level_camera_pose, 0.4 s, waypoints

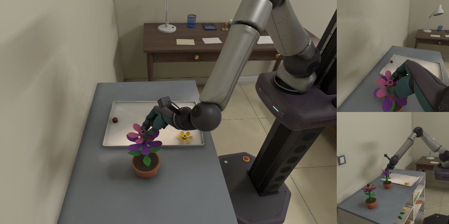R -64 513 469, -64 75 -12, -19 0 98, 8, tips 15 29 125, 16 60 127, 6 44 68, -10 41 60, -21 40 54. Base. Camera 1533, 2 68 74, 100 -2 0
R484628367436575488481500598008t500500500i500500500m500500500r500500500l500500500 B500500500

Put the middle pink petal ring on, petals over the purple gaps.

R484635367436576488481500598000t500508498i501493497
